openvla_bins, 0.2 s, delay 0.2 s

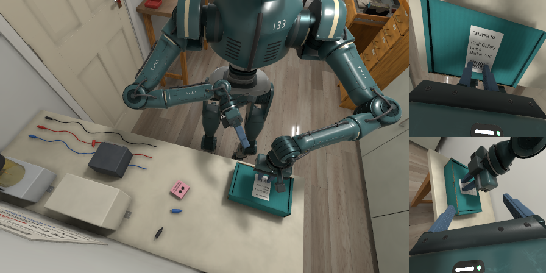R 141 24 670, 39 92 -6, -15 0 -99, 110. L 222 154 704, -2 57 82, -95 -26 16, 24. Base. Camera 764, 0 -52 -86

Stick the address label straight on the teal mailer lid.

128 128 128 128 128 128 254 128 128 129 128 128 128 55 128 128 128
